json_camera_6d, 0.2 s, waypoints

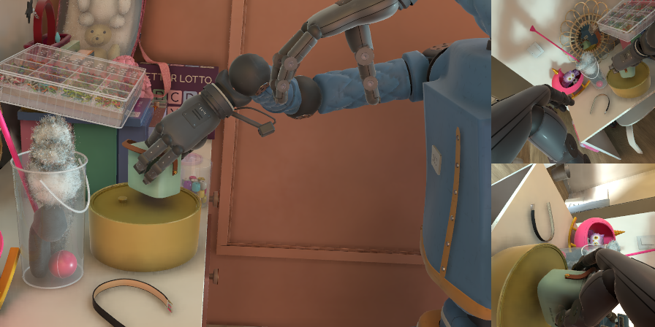R -148 5 1060, -60 59 55, -48 28 -83, 57, tips 18 9 124, 27 83 125, 6 80 124, -14 43 56. L 102 -90 774, -7 94 33, 100 5 6, 96, tips 17 13 122, 29 -106 123, 6 -107 125, -18 -107 121. Camera 515, 7 -94 -33
{"right": {"position": [-0.148, 0.005, 1.060], "rotation": [0.638, 0.761, -0.115, -0.483, 0.280, -0.829], "gripper": 0.057, "thumb": [0.018, 0.009, 0.124], "index": [0.027, 0.083, 0.125], "middle": [0.006, 0.080, 0.124], "ring": [-0.014, 0.043, 0.056]}, "left": {"position": [0.102, -0.090, 0.774], "rotation": [-0.036, -0.329, 0.944, 0.997, 0.055, 0.057], "gripper": 0.096, "thumb": [0.017, 0.013, 0.122], "index": [0.029, -0.106, 0.123], "middle": [0.006, -0.107, 0.125], "ring": [-0.018, -0.107, 0.121]}}

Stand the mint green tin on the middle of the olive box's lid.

{"right": {"position": [-0.148, 0.016, 1.065], "rotation": [0.639, 0.761, -0.115, -0.484, 0.281, -0.829], "gripper": 0.042, "thumb": [0.020, 0.031, 0.121], "index": [0.026, 0.071, 0.124], "middle": [0.006, 0.071, 0.122], "ring": [-0.013, 0.043, 0.056]}, "left": {"position": [0.102, -0.090, 0.774], "rotation": [-0.036, -0.328, 0.944, 0.997, 0.056, 0.057], "gripper": 0.096, "thumb": [0.017, 0.013, 0.122], "index": [0.029, -0.106, 0.123], "middle": [0.006, -0.107, 0.125], "ring": [-0.018, -0.107, 0.121]}}
